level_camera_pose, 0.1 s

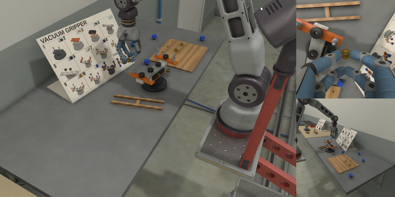R -79 589 977, 0 100 0, -97 0 23, 12, tips 19 -13 146, 18 15 146, -18 3 146, -18 -8 146. Base. Camera 750, 0 65 76, 100 0 0
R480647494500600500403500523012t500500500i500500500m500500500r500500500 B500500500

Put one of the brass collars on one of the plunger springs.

R484645489500600500403500523000t500508497i500486494m500487493r500512494
